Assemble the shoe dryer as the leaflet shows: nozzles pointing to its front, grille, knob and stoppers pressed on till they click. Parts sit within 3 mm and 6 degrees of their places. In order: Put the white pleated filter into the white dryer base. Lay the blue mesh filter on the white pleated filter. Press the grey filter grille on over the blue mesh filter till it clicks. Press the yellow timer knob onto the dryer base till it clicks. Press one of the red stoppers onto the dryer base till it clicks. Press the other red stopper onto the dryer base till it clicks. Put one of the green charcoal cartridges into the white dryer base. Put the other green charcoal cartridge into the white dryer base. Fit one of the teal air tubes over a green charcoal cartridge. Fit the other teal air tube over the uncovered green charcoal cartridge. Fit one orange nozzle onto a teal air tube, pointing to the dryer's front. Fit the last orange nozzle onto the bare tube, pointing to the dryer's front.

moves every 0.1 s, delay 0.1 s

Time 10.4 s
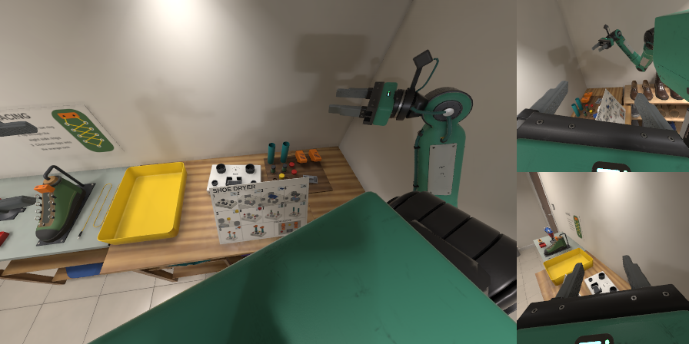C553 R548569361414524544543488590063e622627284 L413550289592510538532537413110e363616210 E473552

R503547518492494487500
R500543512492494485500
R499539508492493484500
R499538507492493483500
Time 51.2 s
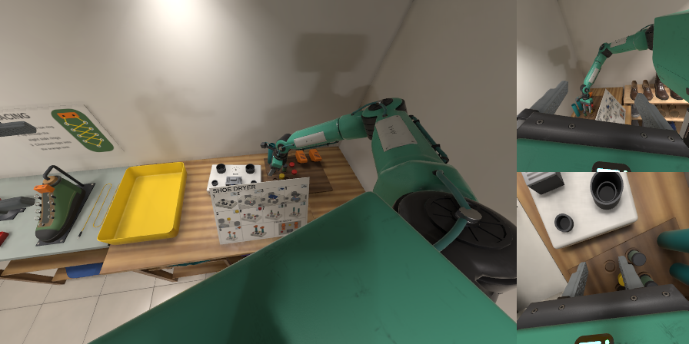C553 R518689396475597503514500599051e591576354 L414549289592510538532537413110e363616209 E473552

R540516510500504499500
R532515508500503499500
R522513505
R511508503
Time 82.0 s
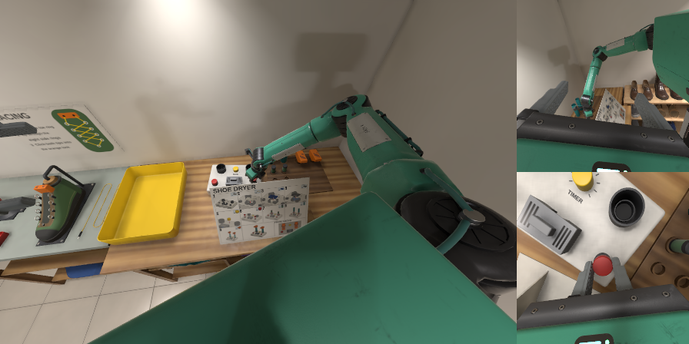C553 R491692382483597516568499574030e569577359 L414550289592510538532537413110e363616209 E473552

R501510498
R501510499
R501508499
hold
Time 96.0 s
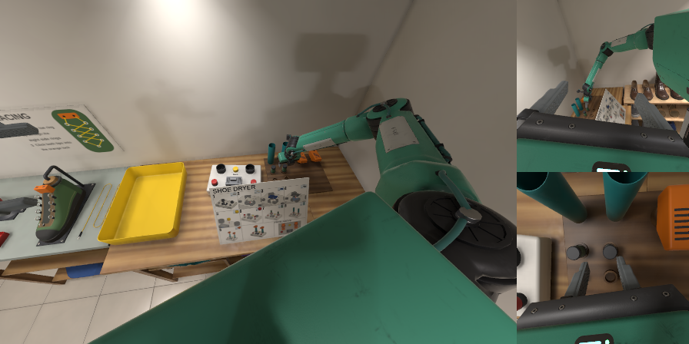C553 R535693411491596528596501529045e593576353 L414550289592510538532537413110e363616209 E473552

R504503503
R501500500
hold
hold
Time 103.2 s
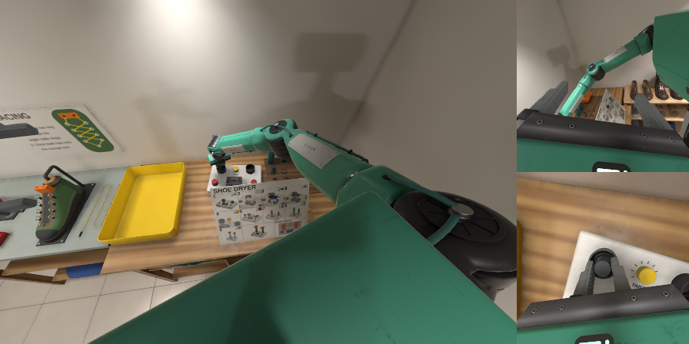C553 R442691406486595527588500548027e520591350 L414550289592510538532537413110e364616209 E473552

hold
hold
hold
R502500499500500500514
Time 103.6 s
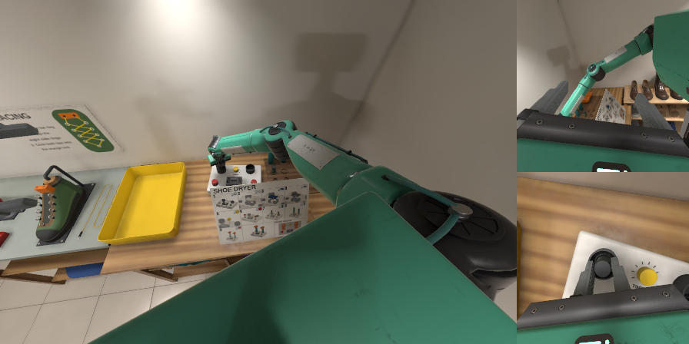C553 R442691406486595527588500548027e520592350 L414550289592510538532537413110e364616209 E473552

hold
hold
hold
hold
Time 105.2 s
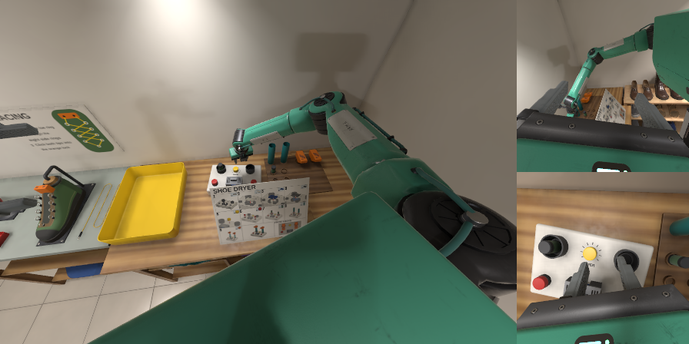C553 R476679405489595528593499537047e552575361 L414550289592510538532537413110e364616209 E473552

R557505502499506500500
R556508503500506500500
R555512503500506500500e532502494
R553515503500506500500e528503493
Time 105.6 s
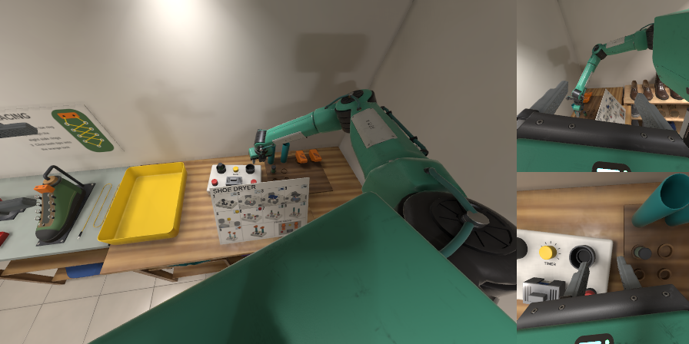C553 R500682407491595529596500529047e570573360 L414550289592510538532537413110e363616209 E473552

R546520504500505500500e519508494
R537523504500504500500
R524519503
R511512501
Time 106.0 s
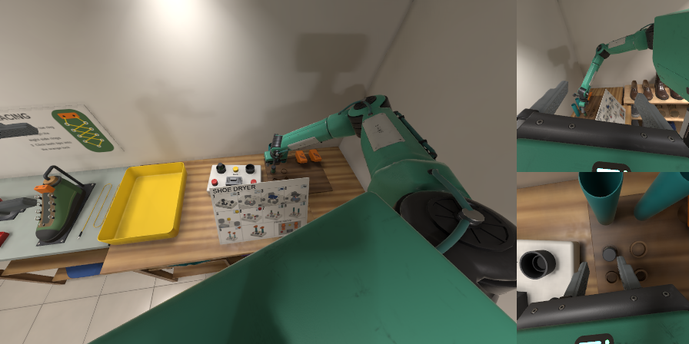C553 R518691409493595529597500522047e580575357 L414550289592510538532537413110e363616209 E473552

R504506500
hold
hold
hold
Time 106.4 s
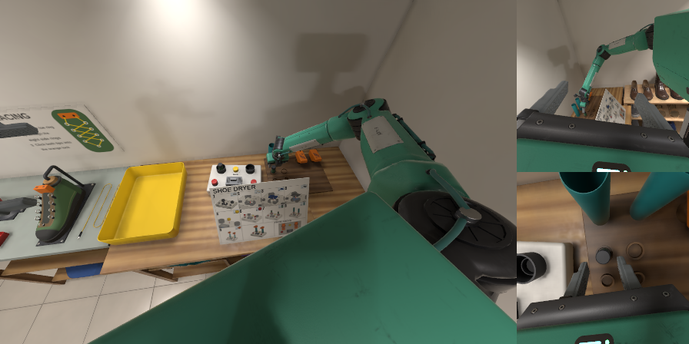C553 R519694410493595529597500522047e581578357 L414550289592510538532537413110e364616209 E473552

hold
hold
R499499498
hold
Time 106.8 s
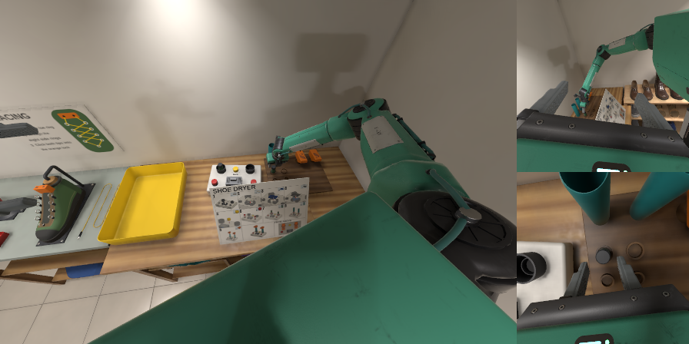C553 R519694410493595529597500522047e581578357 L414550289592510538532537413110e363616209 E473552

hold
hold
R501505501
R501511504499500499500
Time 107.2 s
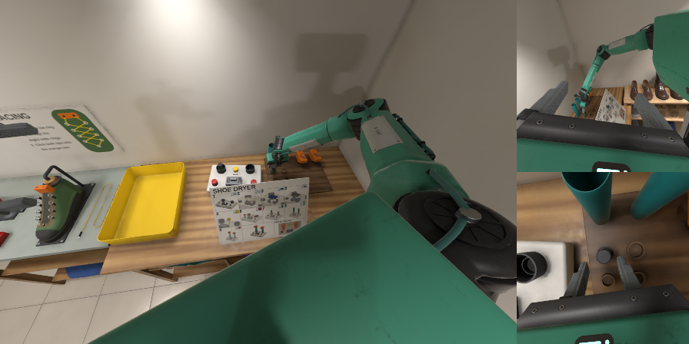C553 R519695410493595529597500522047e580578357 L414550289592510538532537413110e363616209 E473552

R501516505
R500517506
R500515503
R499508502
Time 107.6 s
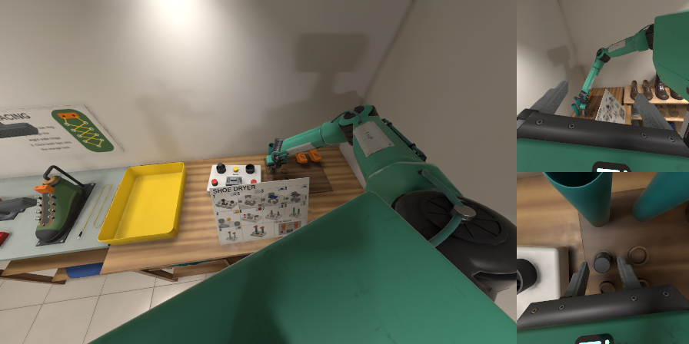C553 R519701412494596528597500523047e577583357 L414550289592510538532537413110e364616209 E473552

R500503500
R500500499
hold
R501499499501500500477
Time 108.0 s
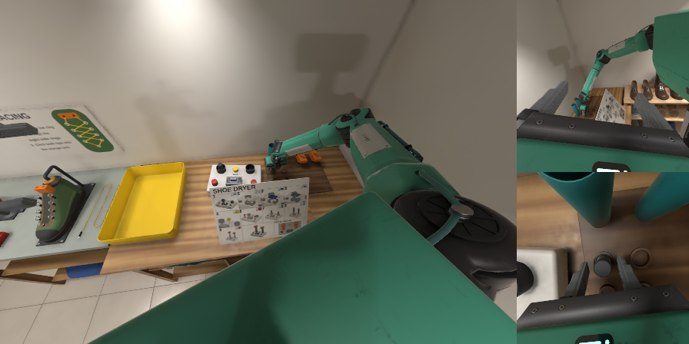C553 R519703413494596528597500522047e575585356 L414550289592510538532537413110e363616209 E473552

hold
hold
hold
R500497499
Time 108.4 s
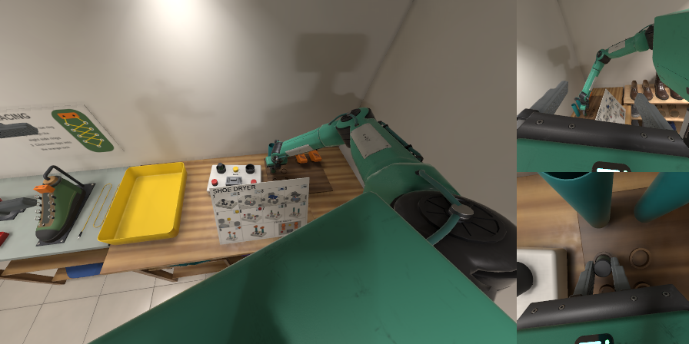C553 R519703413494596529597499522027e575585356 L414550289592510538532537413110e363616209 E473552

R500492499500500500496
R500486499
R500482499
R501482499
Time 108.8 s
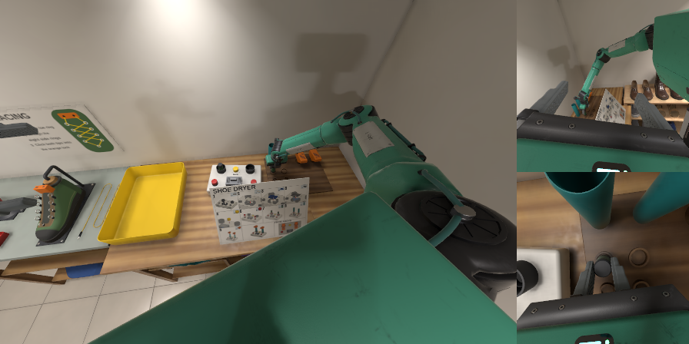C553 R519699413494596529597499522026e576583357 L414550289592510538532537413110e364616209 E473552

R501488499
hold
R500499499
hold
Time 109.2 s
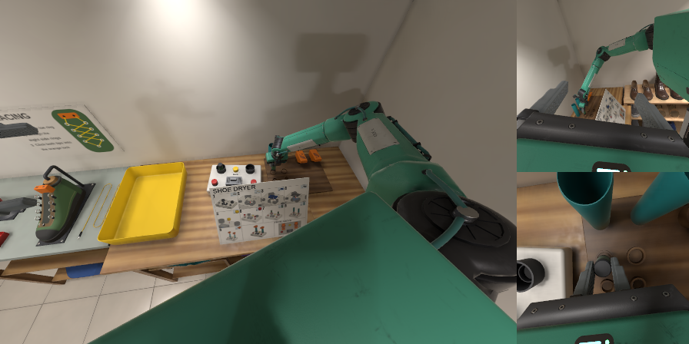C553 R519696413494596529597499522026e579580357 L414550289592510538532537413110e363616209 E473552

R499498499e494498502
R493492498
R484483497
R472475495500499500500
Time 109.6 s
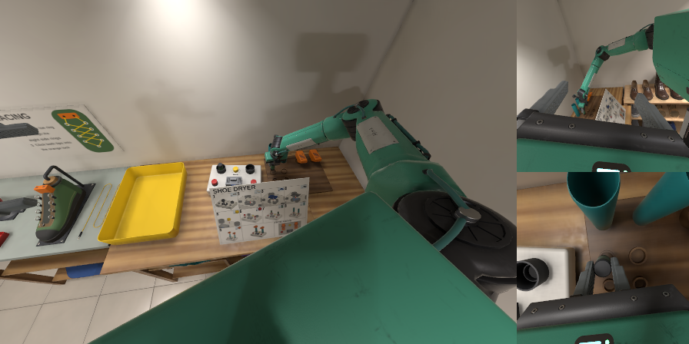C553 R517694412494596529597499522026e577579357 L414550289592510538532537413110e363616209 E473552

R461470493500498500500
R454469493500498500500
R453473493500498500500e472490507
R455482492500498500500e468493506
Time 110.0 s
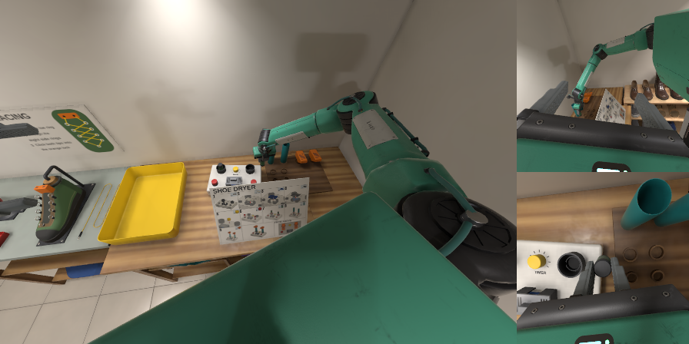C553 R497680409493596529597499525026e569572360 L414550289592510538532537413110e364616209 E473552

R461491493500498500500
R474501495
R487506497
R496505498
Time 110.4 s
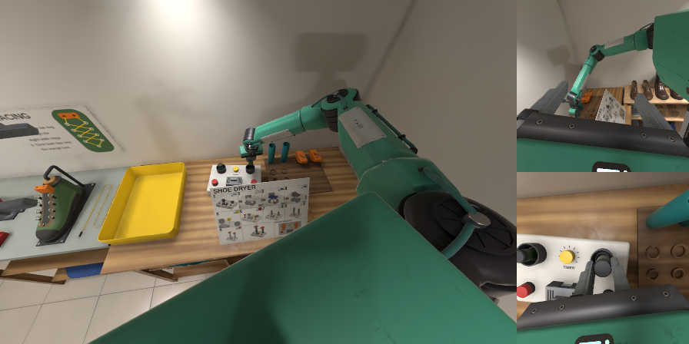C553 R485680407493596528596499527026e559573361 L414550289592510538532537413110e364616209 E473552

hold
hold
hold
R501504498
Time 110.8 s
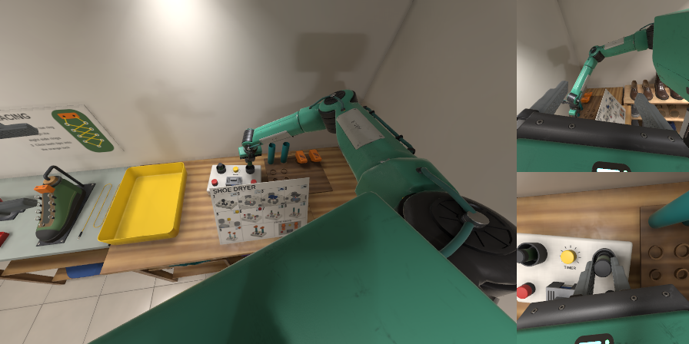C553 R484680407493596529596499527026e559574361 L414550289592510538532537413110e364616209 E473552

R501509497501500500500
R501510498
R501510499
R501514498
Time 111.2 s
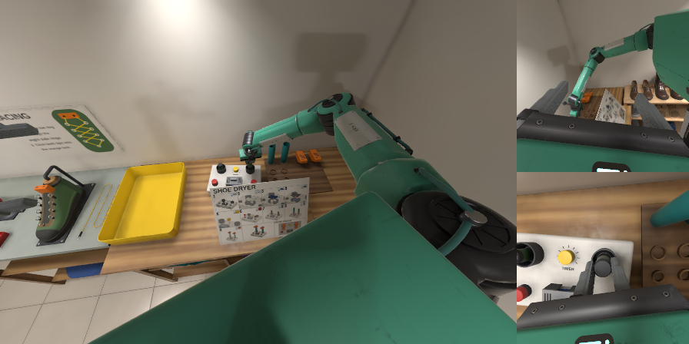C553 R485685407493595529596499527026e558577360 L414550289592510538532537413110e364616209 E473552

R501518498
R501516499
R501511499
R501504499
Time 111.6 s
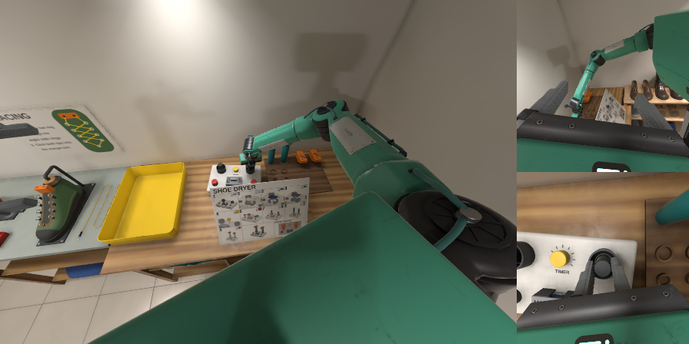C553 R485691407493595529596499527026e556581360 L414550289592510538532537413110e364616209 E473552

hold
hold
hold
R501500499500500500514
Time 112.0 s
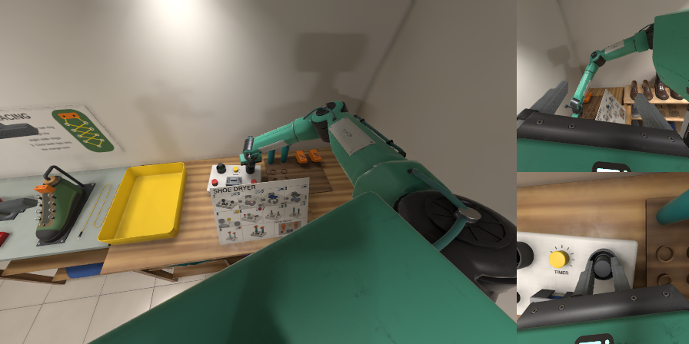C553 R485692407493595529596499527026e555582360 L414550289592510538532537413110e364616209 E473552

hold
hold
hold
hold
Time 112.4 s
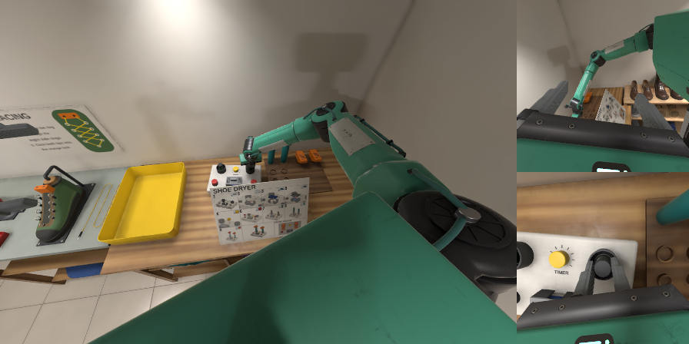C553 R485692407493595529596499527026e555582360 L414550289592510538532537413110e364616209 E473552

hold
hold
R501499499
hold
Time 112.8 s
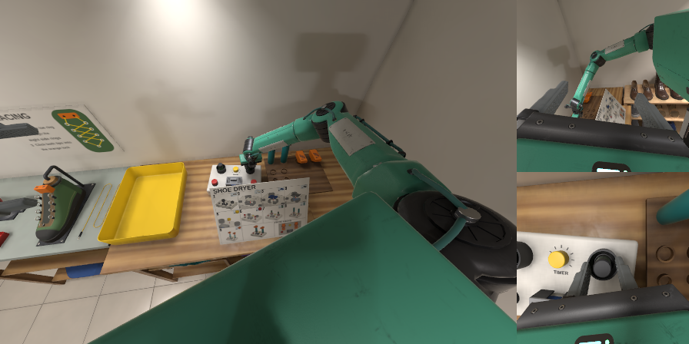C553 R485692406493595529596499527040e555582359 L414550289592510538532537413110e364616209 E473552

hold
hold
hold
R501499500
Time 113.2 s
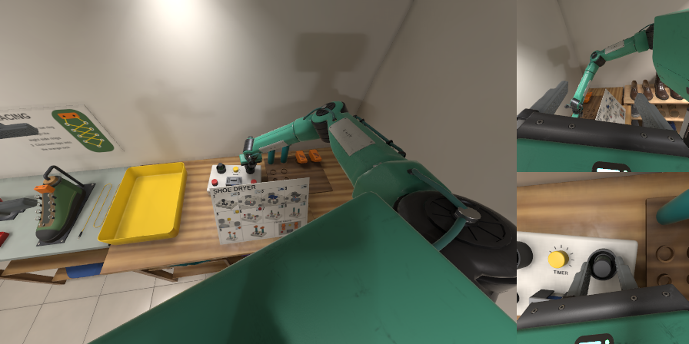C553 R485692406493595529596499527040e555582359 L414550289592510538532537413110e364616209 E473552

hold
R501499499
hold
hold
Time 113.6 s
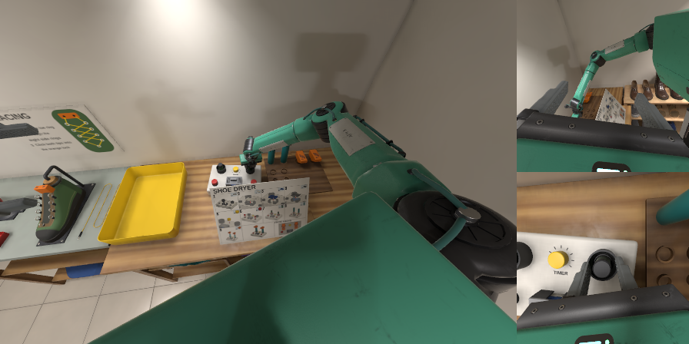C553 R485692407493595529596499527040e555582359 L414550289592510538532537413110e364616209 E473552

R501490497
R503481495500500500521
R511474497500501500500
R521471502501502501500e523479502
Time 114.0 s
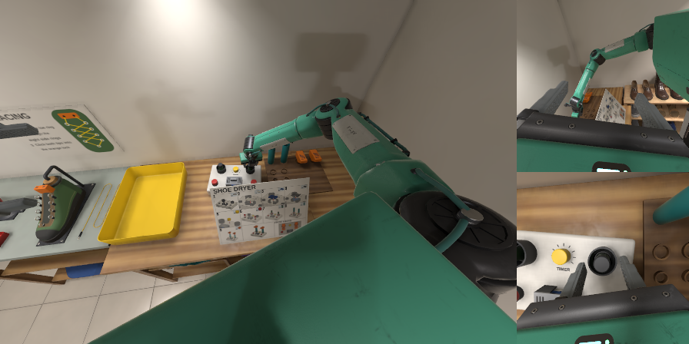C553 R486687405493595529596499527061e558579360 L414550289592510538532537413110e364616209 E473552

R532473510503503501500e529480500
R540476516503504501500e531484498
R544480519503505501500e531487496
R545481521504505501500
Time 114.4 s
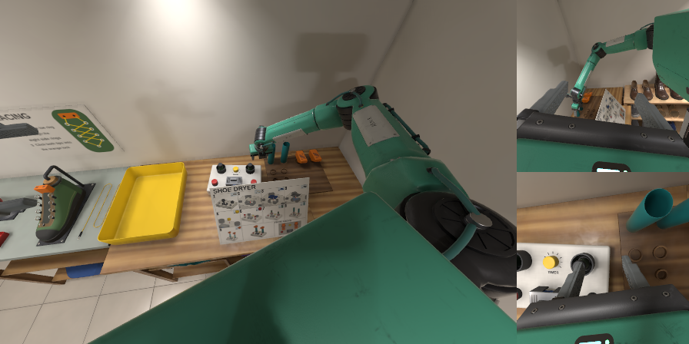C553 R500676411493594533598500522061e571571360 L414550289592510538532537413110e364617209 E473552

R545484520504504501500
R545485521504504501500
R546487522505505500500e526494491
R546490522505505500500e520494493
